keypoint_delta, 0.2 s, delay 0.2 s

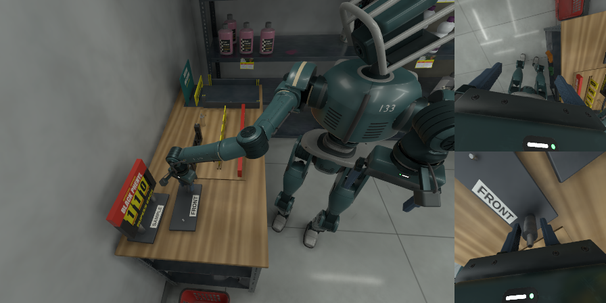R -222 802 490, 0 100 0, -87 0 50, 40. L 317 444 236, 0 100 0, -87 0 50, 110. Base. Camera 863, -4 76 65, 100 5 0

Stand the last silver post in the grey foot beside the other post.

R502407514502500497494500501 L500500500 B500500500
